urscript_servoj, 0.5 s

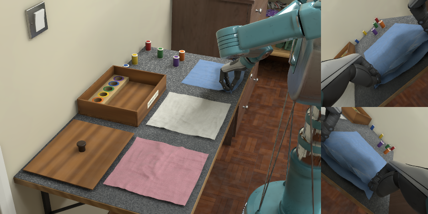R joints 26 60 -66 124 5 -63 76, 370 -244 14, 0 0 -100, 100 1 0, 0, tips 13 42 122, 21 43 123, 4 44 124. L joints 72 1 -117 99 25 -85 117, 370 -46 15, 0 0 -100, -100 0 0, 0, tips 15 -40 125, 22 -50 126, 5 -49 124. Torso joints 336. Base. Camera 101 1450 845, 30 -79 -53, -93 -36 1
servoj([0.4529, 1.0403, -1.1520, 2.1648, 0.0795, -1.0988, 1.3211]) # right
rq_move(255) # right
set_thumb([0.013, 0.042, 0.122]) # right
set_index([0.021, 0.043, 0.123]) # right
set_middle([0.004, 0.044, 0.124]) # right
servoj([1.2561, 0.0126, -2.0384, 1.7252, 0.4450, -1.4769, 2.0497]) # left
rq_move(255) # left
set_thumb([0.015, -0.040, 0.125]) # left
set_index([0.022, -0.050, 0.126]) # left
set_middle([0.005, -0.049, 0.124]) # left
set_torso([0.336])
set_base([0.000, 0.000, 0.0000])

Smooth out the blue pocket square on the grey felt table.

servoj([0.4714, 1.0629, -1.1338, 2.2145, 0.1190, -1.1324, 1.3061]) # right
set_thumb([0.018, 0.064, 0.111]) # right
set_index([0.018, 0.027, 0.115]) # right
set_middle([0.005, 0.037, 0.119]) # right
servoj([1.2800, 0.0228, -2.0106, 1.7654, 0.4654, -1.5120, 2.0394]) # left
rq_move(254) # left
set_thumb([0.019, -0.073, 0.108]) # left
set_index([0.018, -0.027, 0.113]) # left
set_middle([0.005, -0.041, 0.120]) # left
